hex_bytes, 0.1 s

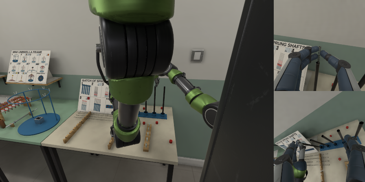R 75 302 904, -18 65 74, 86 47 -20, 126, tips 0 -75 146, 12 74 147, -12 74 147. L -71 341 979, 0 3 100, 100 0 0, 3, tips 0 10 145, 12 -10 146, -12 -10 146. Base. Camera 1364, -1 40 92, 100 2 0

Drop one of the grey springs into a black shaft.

8008008008008008000008008008008008008008008008007F77FD7FE800800800FFF800800800800800800800800800800800800
